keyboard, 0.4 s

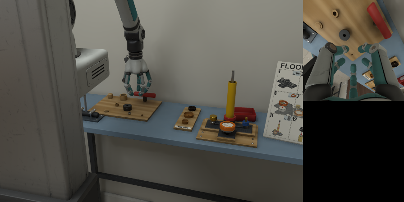R -73 484 1294, 0 100 0, 90 0 -43, 48, tips 0 -32 147, 31 -10 146, 19 26 147, -19 26 146, -31 -10 147. Base. Camera 1356, -1 38 92, 100 2 0

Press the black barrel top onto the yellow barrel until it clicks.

> a42 f39 w20 q1
